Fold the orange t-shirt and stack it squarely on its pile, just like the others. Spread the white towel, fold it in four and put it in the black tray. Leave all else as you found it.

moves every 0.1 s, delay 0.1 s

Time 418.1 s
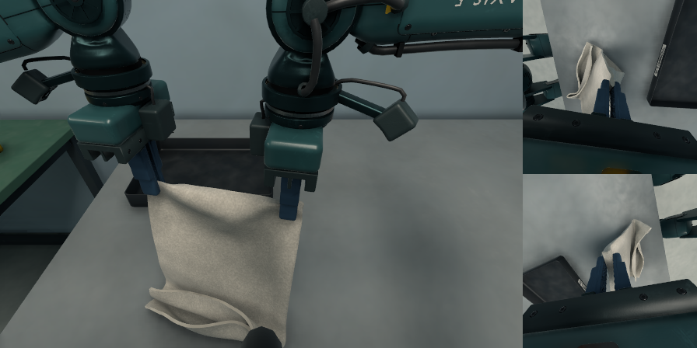C540 R509559306500600499482499402012e584504298 L464559315500600499517501599005e395524293 E500540

R489472513503496500500 L489471506503496499500e495480488
R489473515503496499500 L488472507503496500500e496481488
R489474516503495499500 L488475507502496500500e497483489
R489477517502495500500 L488478508502496500500e497484489
R488480517503496500500 L488480509503496500500e497487490
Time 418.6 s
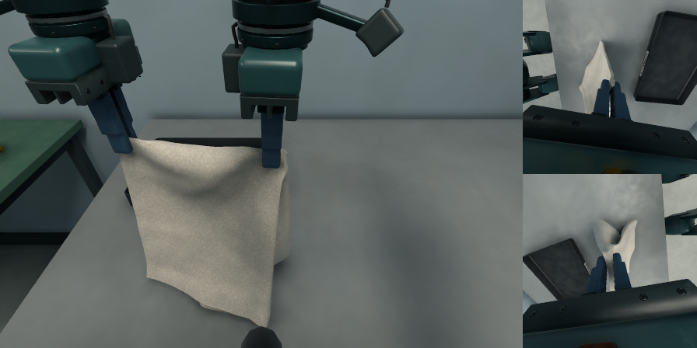C541 R503544314500600504490504401012e577499297 L458545318501600503510497599005e393514287 E500540

R489483518503497500500 L488483511503496500500e498489491
R489485520503497500500 L489484514503497500500e499488492
R489486522503498500500 L489485518504497500500e500490494
R489487524503498500500 L489487520504498500500
R488488527503498500500 L488489523503498500500
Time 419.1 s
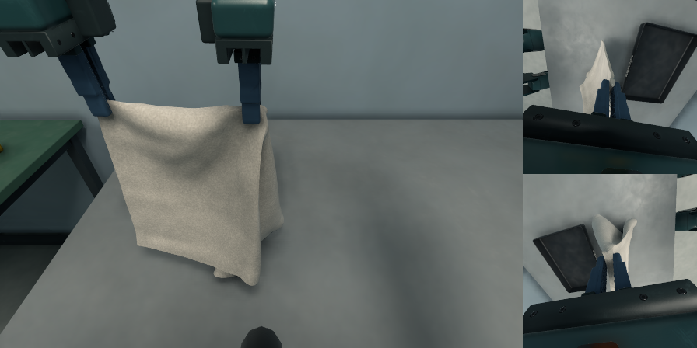C540 R497536324500600508495508400012e568496297 L452536326501600509504491600005e392508283 E500540

R488490528503498500500 L489490525503498500500
R490493526503498500500 L490492524503497500500
R491495522503498500500 L491494521503498500500
R493496517 L493496516502499500500
R495498513502499500500 L495498512502499500500
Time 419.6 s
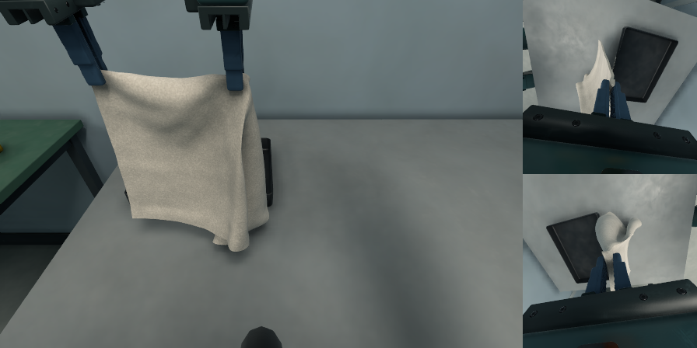C541 R492531337500599513499513401012e558497298 L447531337501599513501487599005e394507284 E500540

R498499507 L498499506
hold
L500500500
hold
hold
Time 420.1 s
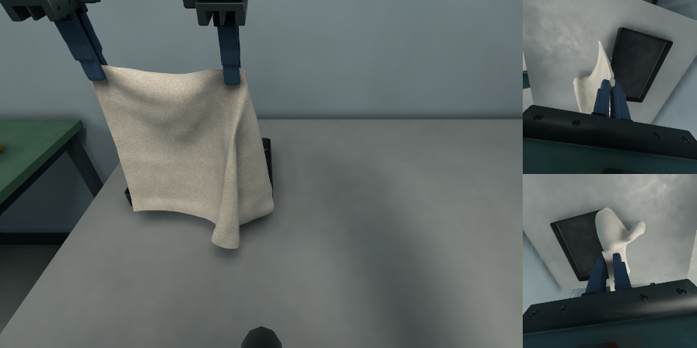C541 R491531340500599514499514401012e555497299 L446531340500599514500486599005e395507285 E500540

hold
hold
hold
hold
hold
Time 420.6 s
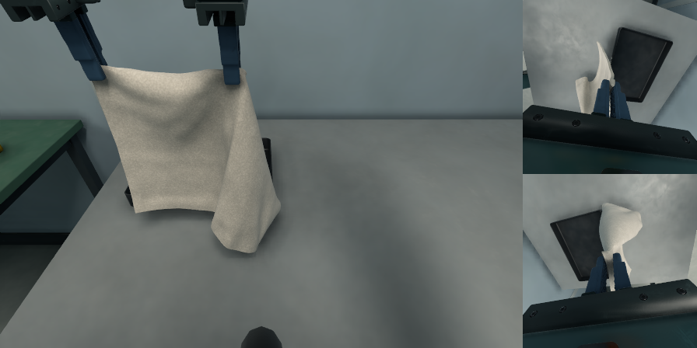C541 R491531340500599514499514401012e555497299 L446531340500599514500486599005e395508285 E500540

hold
hold
hold
hold
hold
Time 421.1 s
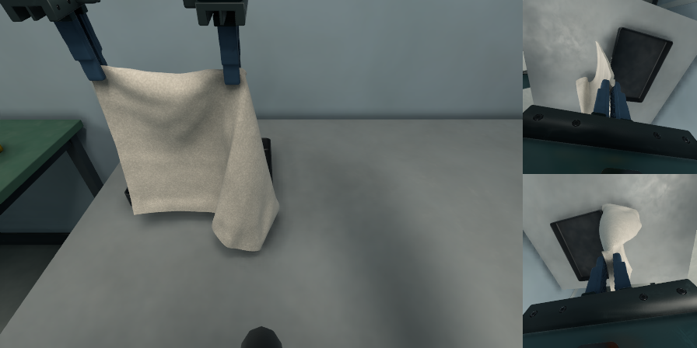C541 R491531340500599514499514401012e555497299 L446531340500599514500486599005e395508285 E500540

hold
hold
hold
hold
hold
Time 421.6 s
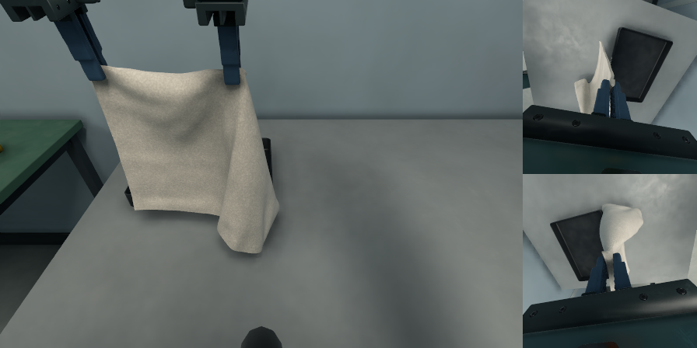C541 R491531340500599514499514401012e555497299 L446531340500599514500486599005e395508285 E500540

hold
hold
hold
hold
hold
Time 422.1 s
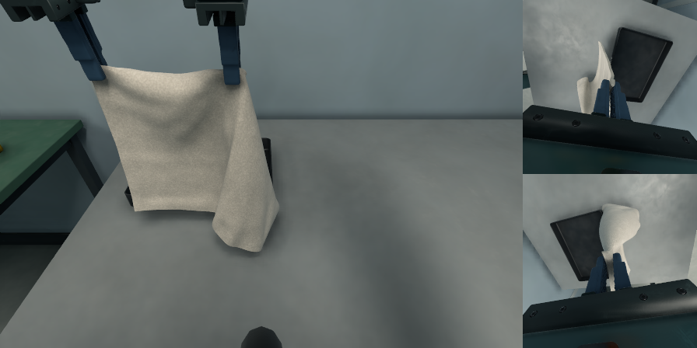C541 R491531340500599514499514401012e555497299 L446531340500599514500486599005e395508285 E500540

hold
hold
hold
hold
hold
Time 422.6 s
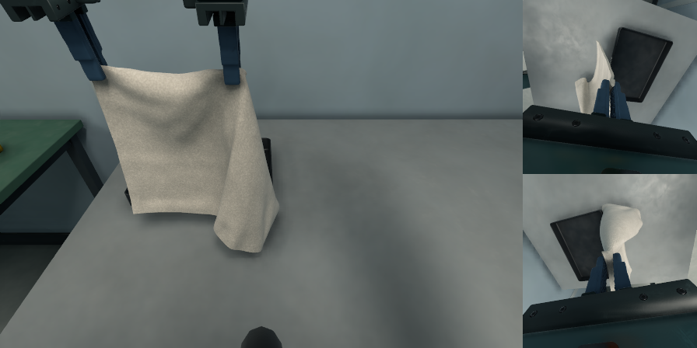C541 R491531340500599514499514401012e555497299 L446531340500599514500486599005e395508285 E500540

hold
hold
hold
hold
hold
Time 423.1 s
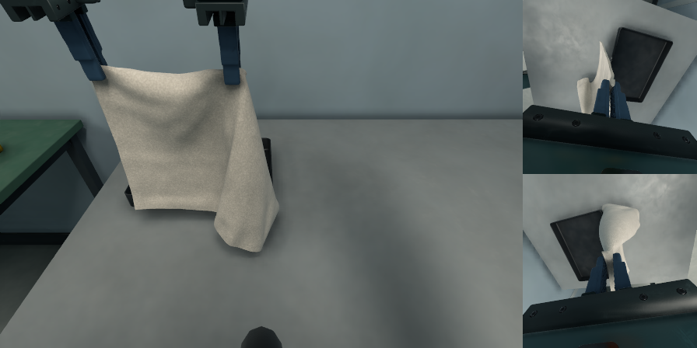C541 R491531340500599514499514401012e555497299 L446531340500599514500486599005e395508285 E500540

hold
hold
hold
hold
hold
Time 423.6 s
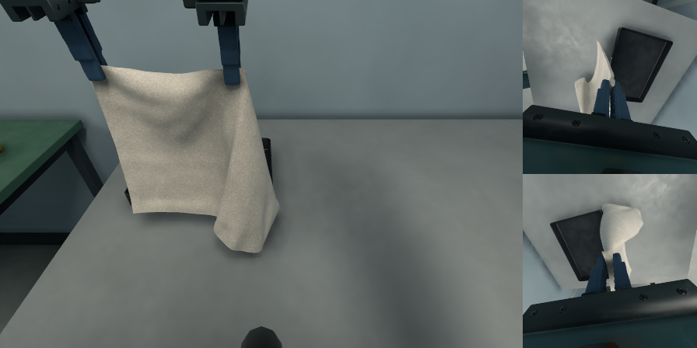C541 R491531340500599514499514401012e555497299 L446531340500599514500486599005e395508285 E500540

hold
hold
hold
hold
hold
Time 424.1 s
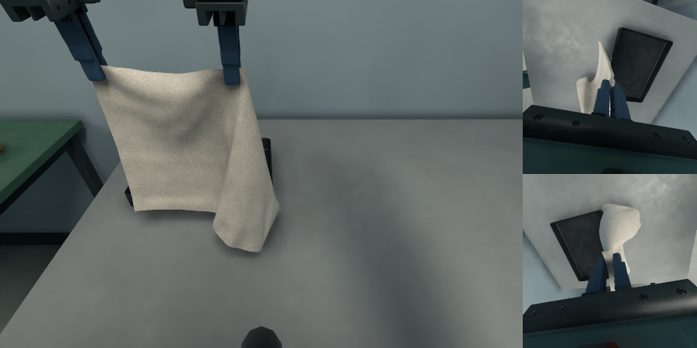C541 R491531340500599514499514401012e555497299 L446531340500599514500486599005e395508285 E500540

hold
hold
hold
hold
hold
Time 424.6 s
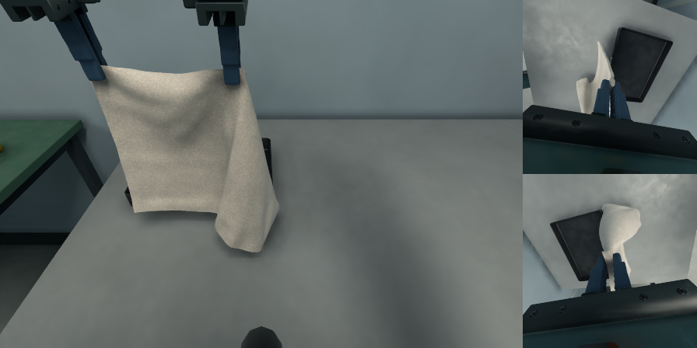C541 R491531340500599514499514401012e555497299 L446531340500599514500486599005e395508285 E500540

hold
hold
hold
hold
hold
R505499498500502500500 L506499502500502500500
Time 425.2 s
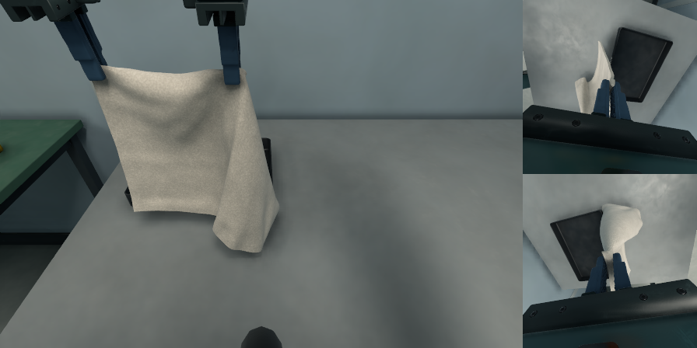C541 R491531340500599514499514401012e555497299 L446531340500599514500486599005e395508285 E500540

R512498497501504500500 L512498504500504500500
R519497495501507500500 L520497507501507500500e513493507
R524496494501509500500 L525496509502509500500
R526496493501510499500e523492492 L528496510502510500500
R528496493501510499500 L530497510502511499500
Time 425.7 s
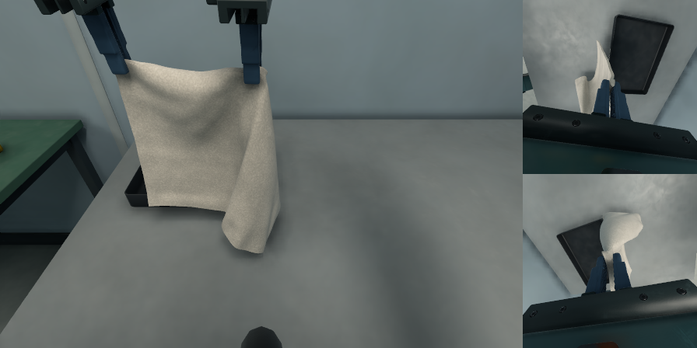C541 R500530337501599516488516402012e562496298 L455529343502599515511485598005e400505288 E500540

R528497492501511499500 L531498510502511499500
R528498492501511499500 L531498510502511499500
R526498493501511499500 L531498509502511500500
R526498493501511500500 L530499509502511500500
R525499492501511500500 L531499509502512500500e523496509
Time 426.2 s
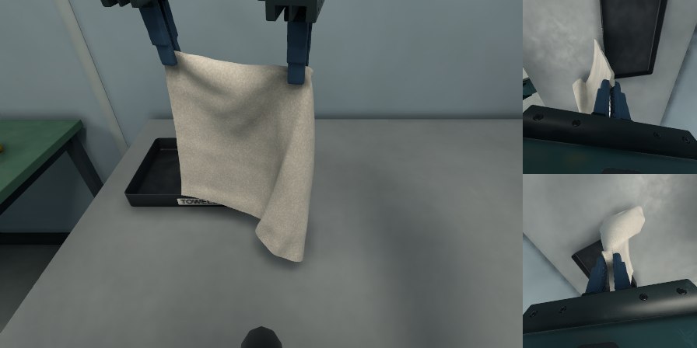C541 R514528333506598517469518407012e575493293 L471528348506598517530482594005e411504295 E500540

R524499493501511499500 L531499509502512499500e523496508
R523499493502511499500 L531499508502511499500e523498507
R523500493502511499505 L531500508503511499500
R524500493501511498500 L534500509503511498500
R525500493501511498500 L537501509503512498500
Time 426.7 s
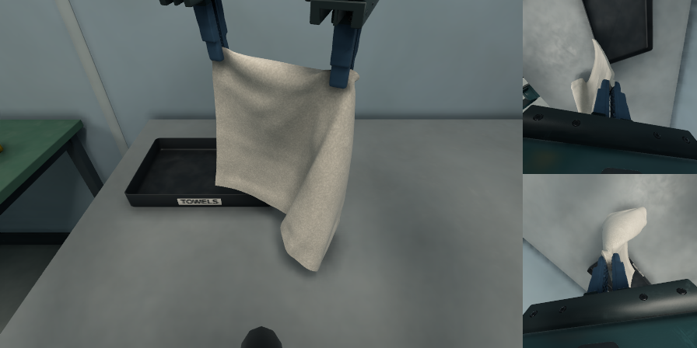C541 R527528330510598519451521415006e586492288 L488528352511598519549478585005e424503300 E500540

R525501493502512498505 L539502509503512498500
R526503493502512498500e517498487 L541502509503511498500
R525503493502511498505 L541503509503511497500
R523503493502511498500 L540505508503512497500e533502503
R521504494501512498500e512497487 L536505508503512498500
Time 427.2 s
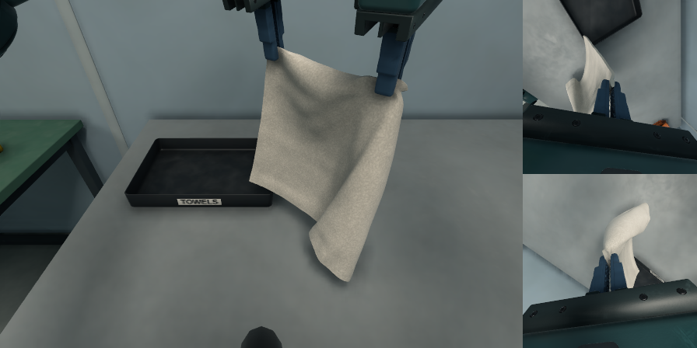C540 R540530326517597519436526428005e594492282 L509530357519596520564473572005e441505303 E500540

R519505494501512498500e509493485 L533504507503511498500
R516506494502511498500e507495487 L527506506503511497500
R512507493502511498500 L521507504503511497500
R508508494501511499500 L513509503502510498500
R503511494501509500500 L507512501502509498500
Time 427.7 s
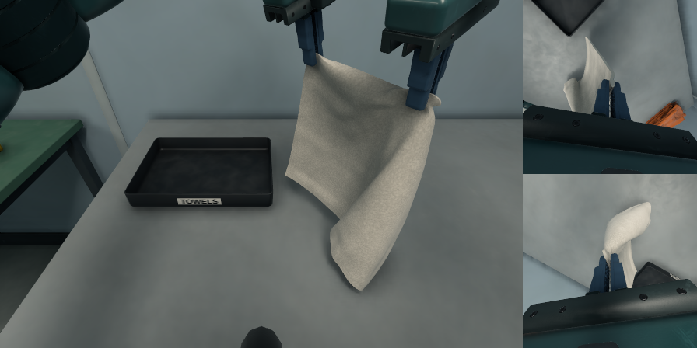C541 R548533322524595517423530444005e599490276 L523533360526595519576467556005e454507304 E500540

R499521494500506501500 L502521499501507499500
R496530494499504501500 L500529499500504500500
R495533494498504502500 L500533498500503500500
R494533494498503502500 L499533496500502500500e484514507
R491530492499501503500 L495531494e483511506
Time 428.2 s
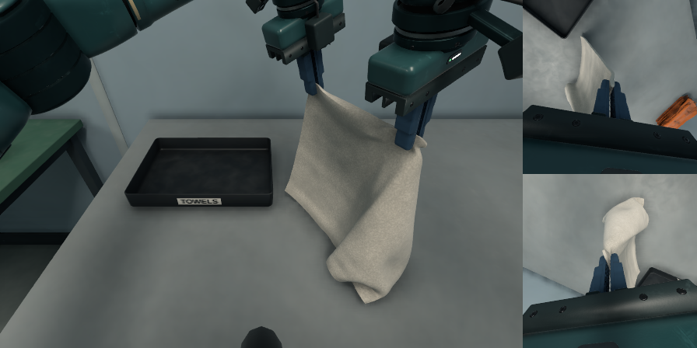C541 R547546319524596514417528452005e601493278 L525546359529594517581466548005e450514307 E500540

R489528490499500503500 L492528492500501501500e482510504
R487526488498500503500 L489526490e480511504
R485525488498500503500 L486525489499500501500e477510502
R483524487498500503500 L482525487
R482523486498501503500 L480524486
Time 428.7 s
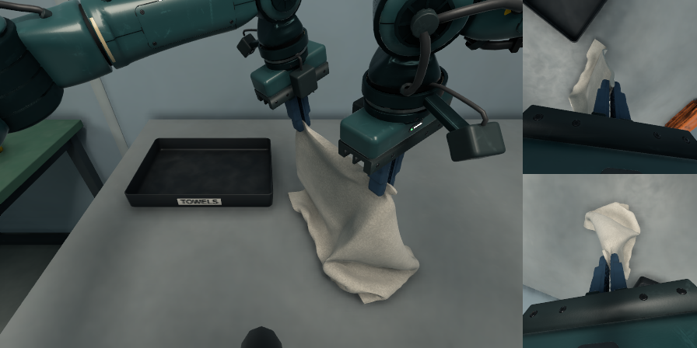C541 R541561314519597511416522451005e600497282 L519561354528594517582467547005e439520309 E500540

R481523485498500503500 L479524485499500501500
R481524485498500504500 L479523484
R481524485498500504500 L479524484
R481524485498500503500 L479524485500501501500
R482524486498500503500 L481524486499501502500e479507495
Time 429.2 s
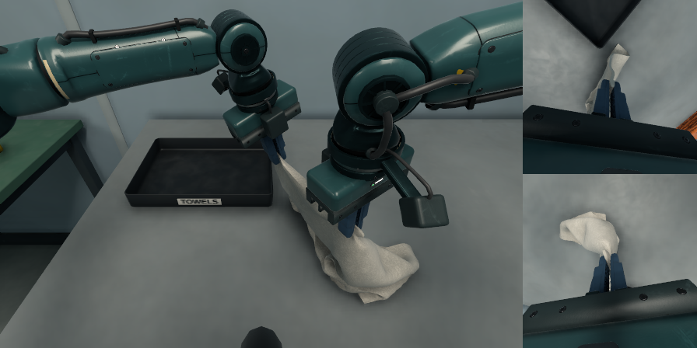C541 R531573307514599508415516451005e595499289 L508573346528595516582468548005e424526308 E500540

R483524486498500503500 L483524487e482505495
R484524487498500504500 L484524487
R484524487498500504500 L483525487
R484525487498500503500 L483526488499500501500
R484524486498500503500 L484525488
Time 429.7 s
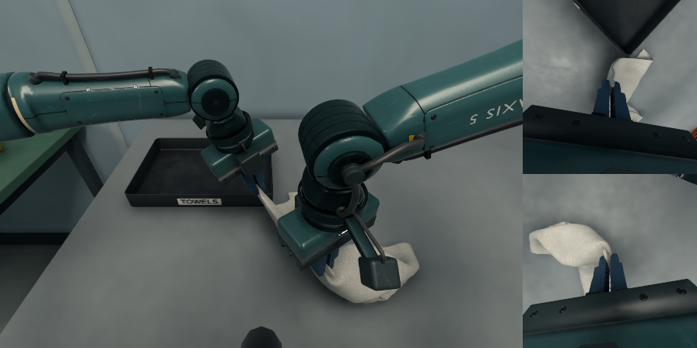C541 R522586300509599505414510450005e587504296 L499587339526595515583470547005e414531306 E500540

R484524486498500504500 L484525487500500501500
R484525487498500504500 L484525487500500501500
R484525487498500503500 L484525487499500501500
R484524487498500503500 L484524488499500502500
R486521488498500503500 L486522489
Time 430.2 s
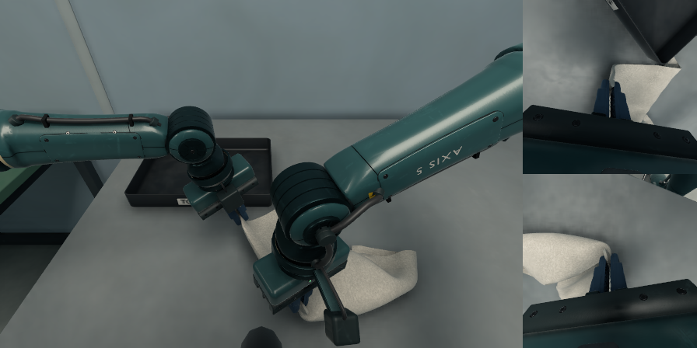C541 R513600293504600502414504450005e578510303 L490600332525596514583471548005e406537302 E500540

R489518490499500503500 L488518491e492504495
R491514492499500502500 L491514493
R493509494499500502500 L493509495
R497504497 L496505497
hold
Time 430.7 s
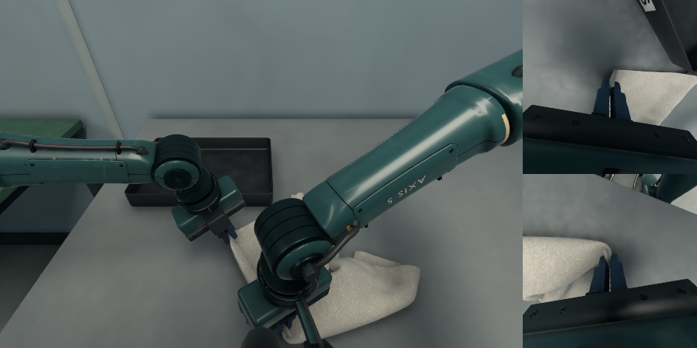C541 R508607289500600500413500450005e571516307 L485607328524596514583472548005e401540300 E500540

R500501500
hold
R500500500500500500539 L500500500500500501540
R499499499 L498500500500500501540
L497500499500500500540
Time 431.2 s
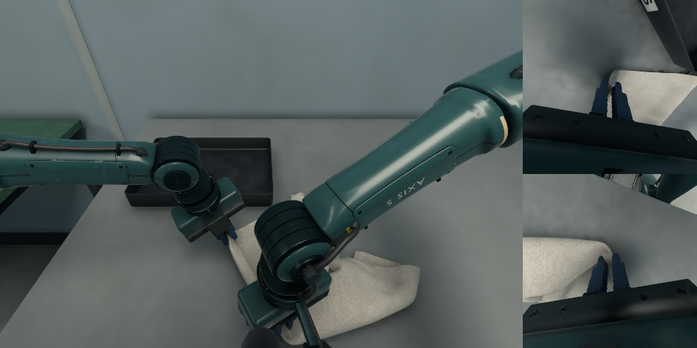C541 R508607289500600500413500450014e571516307 L485607328523596514583473548013e401540300 E500540

R498499499 L496500497500500500533
R498499499 L496499497
R498499499 L496499497
R498500499 L496499498
R497500499 L496500498
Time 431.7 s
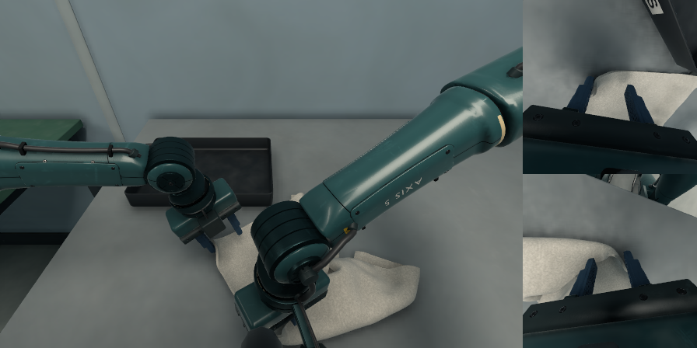C541 R507607288500600500413500450044e570516307 L483607327523596514583473548050e399540298 E500540

L496500498
R499499499 L497500498
hold
R500500500
hold
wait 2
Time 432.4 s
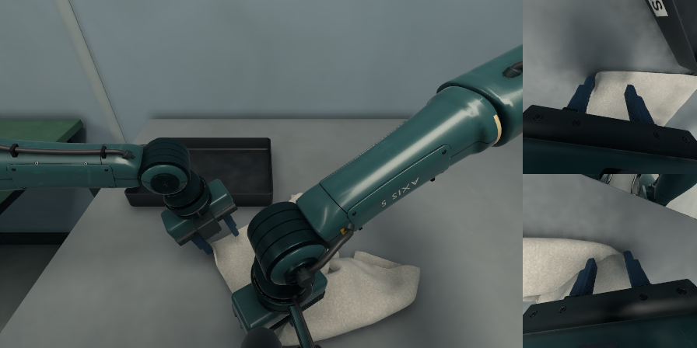C541 R506607288500600500413500450044e569516307 L482607326523596514583473548050e398540297 E500540

R500491500 L500492499
R500482500 L499483499
R501476500500499500500e506484493 L498477499499499500500
R501475501500497500500 L497477499498497500500
R505476506500492500500 L496481500497492501500
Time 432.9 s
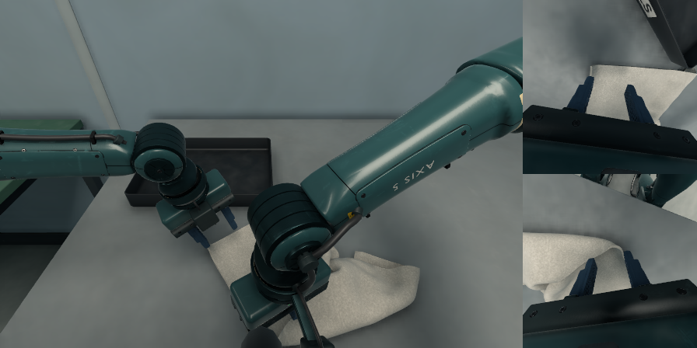C541 R506600288500600500414500449044e571513305 L481600326523596513583473549050e397537297 E500540

R511479510500487500500 L495486501496487502500
R517481517500484500500 L494489502494485502500
R523483523500484499500 L493491502494484502500
R528484529500484499500 L492492502494484502500
R532485532500484500500 L492493502494484502500
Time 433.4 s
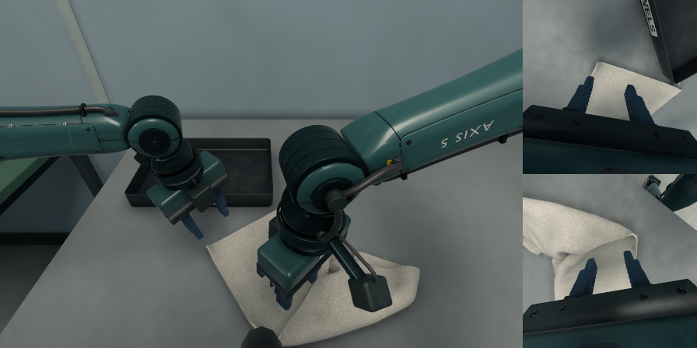C541 R515589296500600500429500430044e583509301 L478593327517598510569481570050e397533296 E500540

R534488534500484500500 L492493503494485503500
R535490536500484500500 L492494503494485503500
R534492536500484499500 L493495503494484502500e503493501
R532494535500484499500 L493496502494484502500
R529496533500483499500 L494497502495485502500
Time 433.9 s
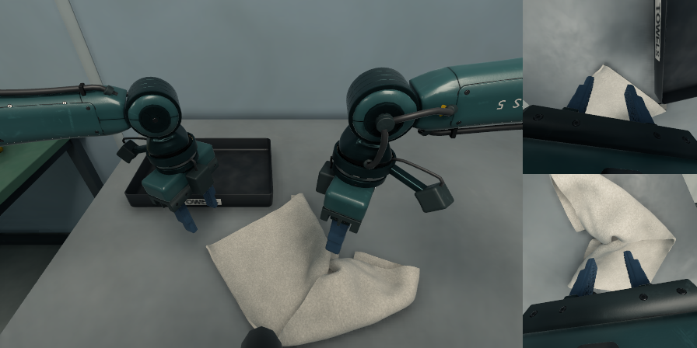C541 R533583314500600500452500412044e602514292 L474590328511599503546492588050e398531297 E500540

R526498531501483500500 L494497502496485502500
R523499529501483500500e508505495 L495497502497484502500
R522500528501483499500e505503497 L495497501498483502500
R520501528502483499500 L495498501499483502500
R520501528502483500500 L495498502499483502500
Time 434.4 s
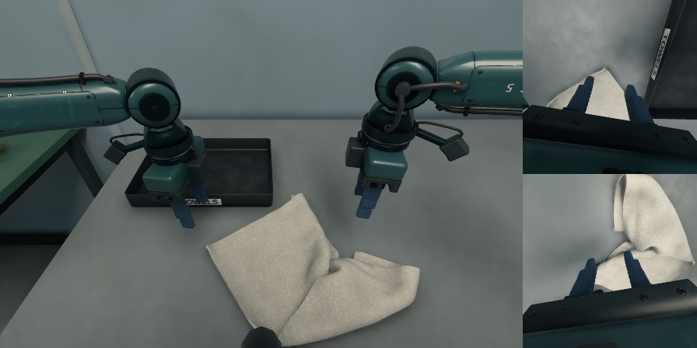C541 R546582330500600501481501402044e608518289 L471589329508600500518498598050e398529297 E500540

R519501528501483500500 L496498502499484502500
R519501528501484499500 L497498501499484502500
R518502528502483499500 L496498501499483502500
R518502528502483500500 L496498501499483502500e503492500
R517503528501483500500 L497498502499483502500e502493500
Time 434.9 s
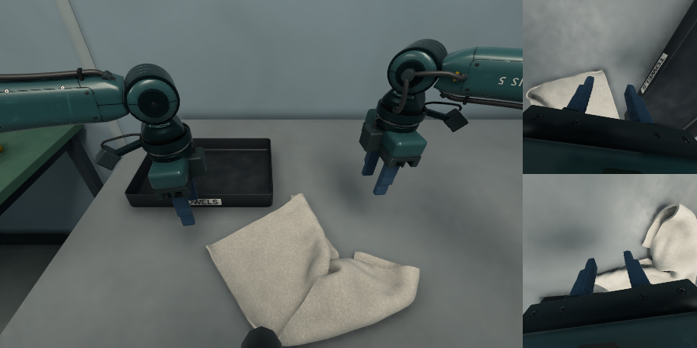C541 R556583345501600503512503401044e608522290 L469588330504600501487500599050e398528297 E500540

R516503527501484499500 L497499502499484502500
R514503525501485499500 L497499501499486502500
R511503521501487500500 L498499500500488502500
R509503516501491500500 L499499500500491501500
R506502511501494500500 L500500500500494501500
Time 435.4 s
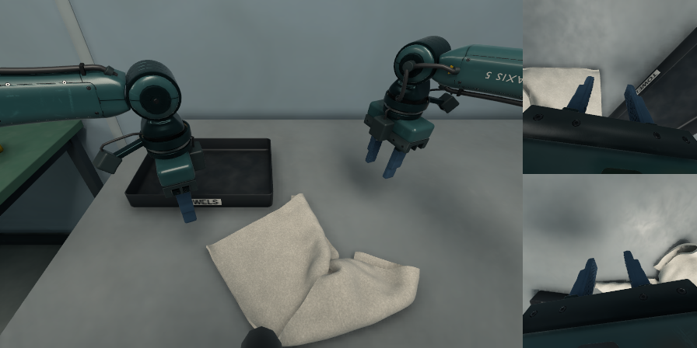C541 R564584357500600504538504408044e606525293 L467587330501600501462500592050e399526297 E500540

R502501506501496500500 L500501500500496500500
L500500500
R500500500
hold
L501501500499500500495
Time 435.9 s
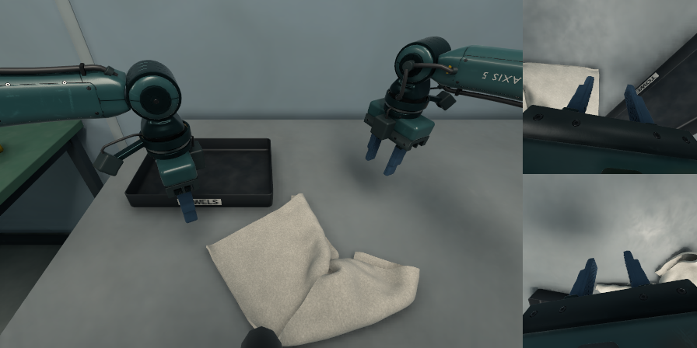C541 R565585360500600505542505410044e605525294 L467587330501600501457500590050e399526297 E500540

L504503499499499500500
L508507497498498499495
L512511495497496499500
L514514495497494498495
L515517495496493498500
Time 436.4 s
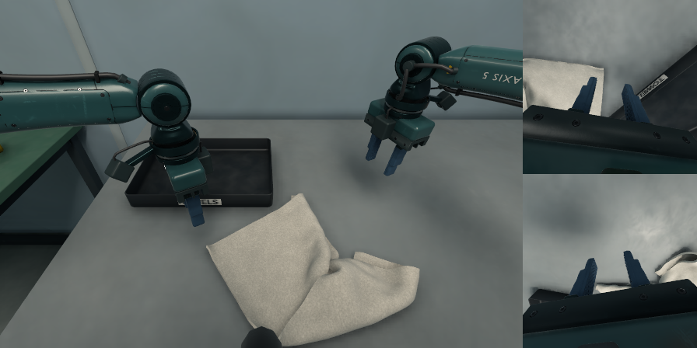C541 R565585360500600505542505409044e605525294 L471591329502600497454503588038e401527298 E500540

L514518495496493498495
L511520496495493498500
L509521497496493498500e505508504
L506522499497495498500
L504521500
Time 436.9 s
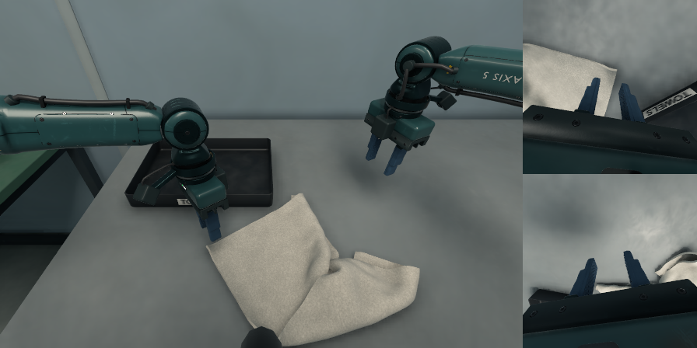C541 R565585360500600505542505409044e605525294 L477601327506599490443512581032e406532302 E500540

L503520500
L502518500
L501514500
L500510500
L500505500
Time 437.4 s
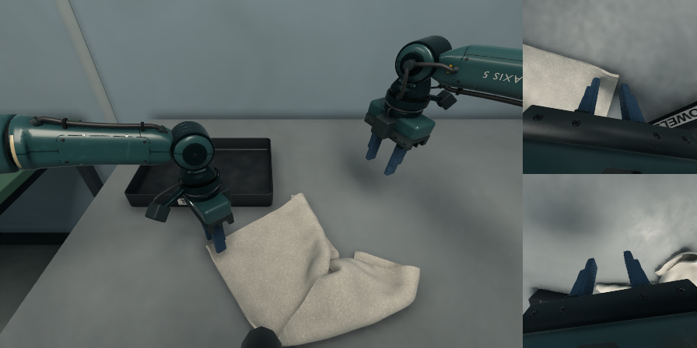C541 R565585360500600505542505409044e605525294 L478610327507599490443513581032e407537303 E500540

L500502500
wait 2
L500501500
L500502500500499500500
L500503500
L500503500
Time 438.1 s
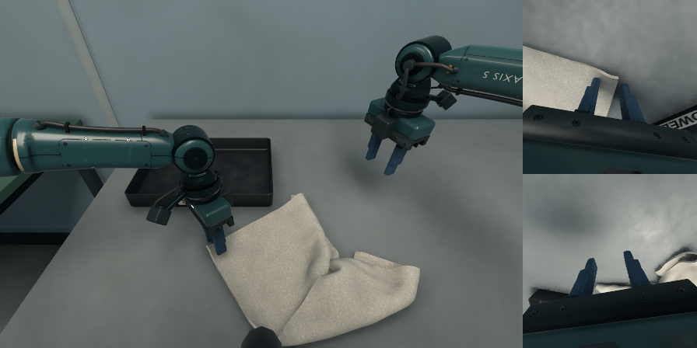C541 R565585360500600505542505409044e605525294 L478611327507599490442513581032e407538303 E500540

L500503500
L500503500
L500503500
L500503500
hold
hold
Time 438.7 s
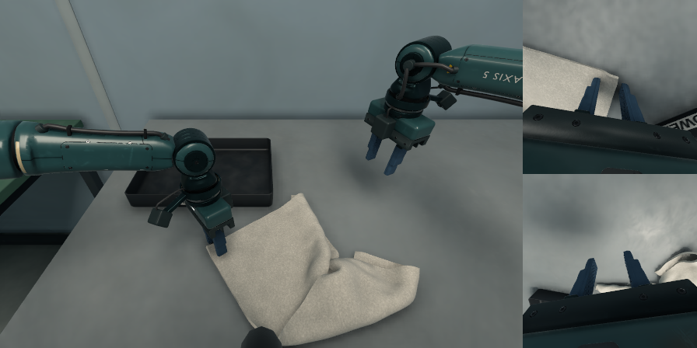C540 R565585360500600505542505409044e605525294 L478612327507599490442512581032e407539303 E500540

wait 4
L500503499500500500497
L501503498
L502503497499501500497
L502503496
L503503496499500499497
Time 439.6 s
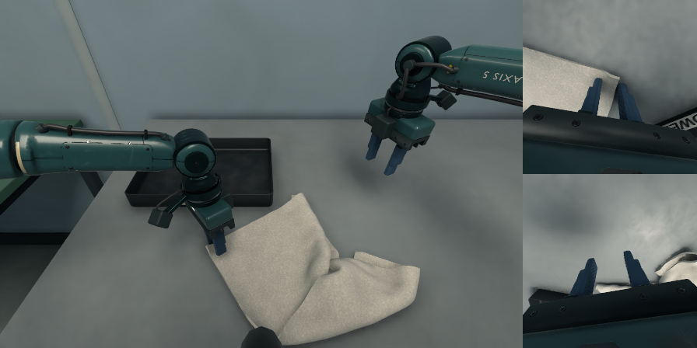C540 R565585360500600505542505409044e605525294 L479612327506599491442511581026e408538303 E500540

L503503495
L503503495499501499497
hold
L503503496499500500497
L503503496
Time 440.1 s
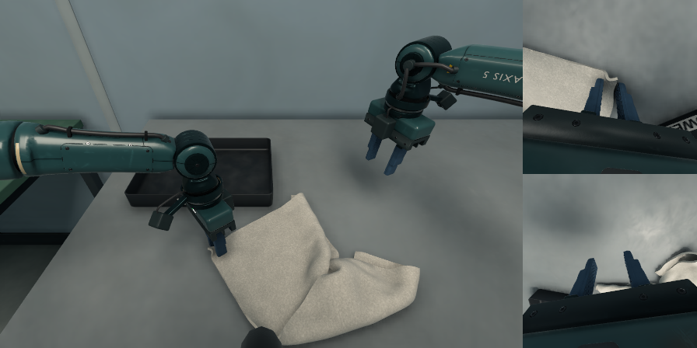C540 R565585360500600505542505409044e605525294 L479612326507599491442512581019e408538303 E500540

L503503496499500500497
L502503496
L502503497499501500497
hold
L500502499500500500497
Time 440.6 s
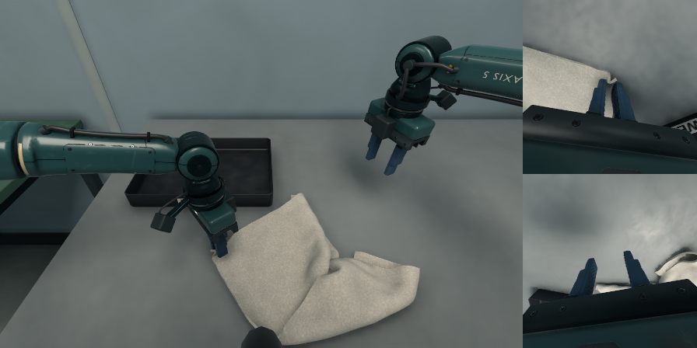C540 R565585360500600505542505409044e605525294 L480613325507599490442512581014e408539304 E500540

hold
L499503499500500500497
hold
L499503500
hold
L499503500500500500497
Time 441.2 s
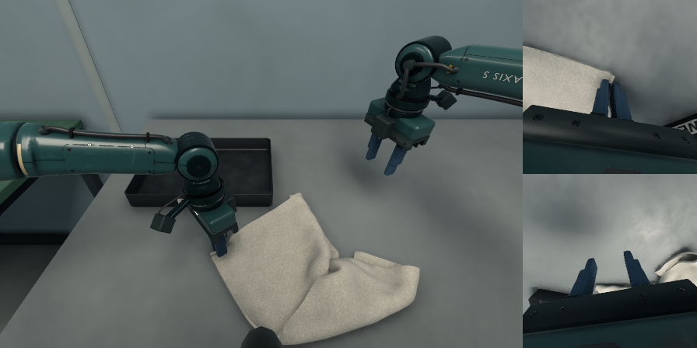C540 R565585360500600505542505409044e605525294 L480612324507599490442512581007e408539304 E500540

hold
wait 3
L499503500500500501504
hold
hold
hold
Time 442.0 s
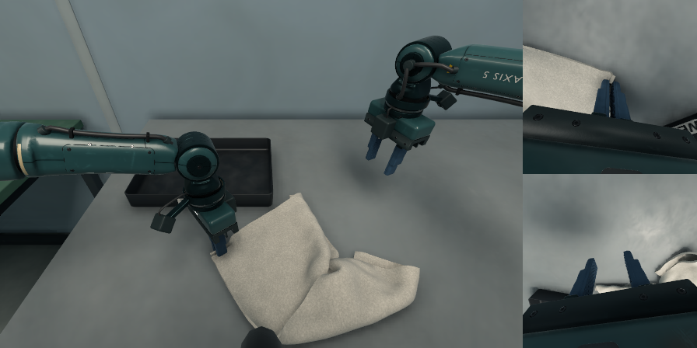C540 R565585360500600505542505409044e605525294 L480612324507599490442512581004e408539304 E500540

hold
L499497500
L499491500
L500483500501499501500
L501476500502498502500
L501472500502498502500
L501469499502499502500e500481498
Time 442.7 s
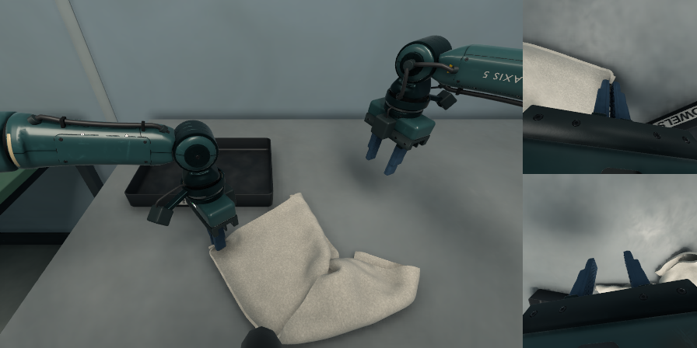C541 R565584360500600505542505409044e605525294 L480606324506599492441510580004e408535303 E500540

L500466499502499502500e500478497
L501463499502498502500
L501462499502498502500
L500463498502498502500
L500469498502498502500
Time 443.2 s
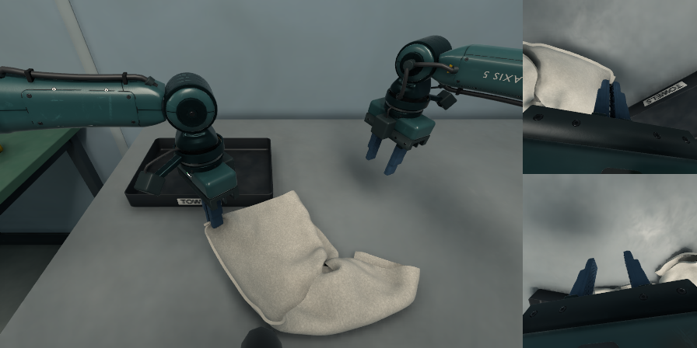C541 R565584360500600505542505409044e605525294 L481588324503600496438505578004e408525302 E500540

L500476497502498502500
L499485496502499502500
L497493493501498501500
L492498487e491494493
L487501480500498500500
